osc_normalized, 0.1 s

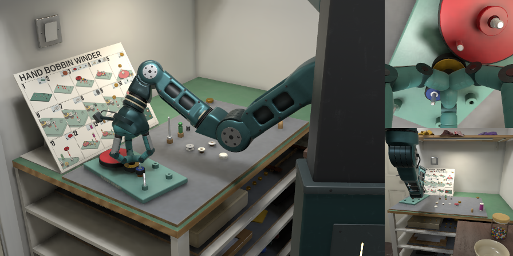R 199 507 51, 1 5 -100, 75 -66 -3, 0, tips 0 -7 132, 7 4 132, -7 4 132. Base. Camera -954 266 664, 91 6 -40, 6 -100 -2

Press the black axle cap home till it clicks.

[0.000, 0.000, 0.000, 0.000, 0.000, 0.000, 1.00, 0.000, 0.000, 0.000, 0.000, 0.000, 0.000, 0.000, 0.000, 0.000, 0.000, 0.000, 0.000]
